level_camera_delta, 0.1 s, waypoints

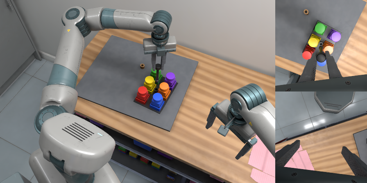R 274 860 372, 0 100 0, -59 0 81, 128. L 69 939 760, 0 100 0, 99 0 11, 26. Base. Camera 1958, -2 83 56, 100 2 0

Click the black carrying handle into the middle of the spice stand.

R500500500500500500500 L500535500500500500487 B500500500
